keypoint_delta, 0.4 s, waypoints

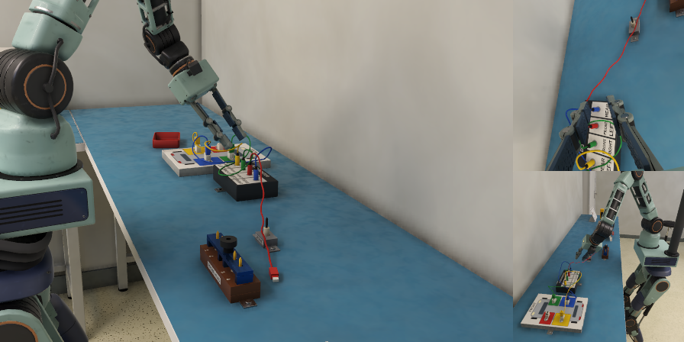R -51 321 1288, 59 78 -19, -68 36 -64, 32. Base. Camera 479, 1 30 95, 100 -2 0

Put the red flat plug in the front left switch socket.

R516500458499489448483509503 B500500500
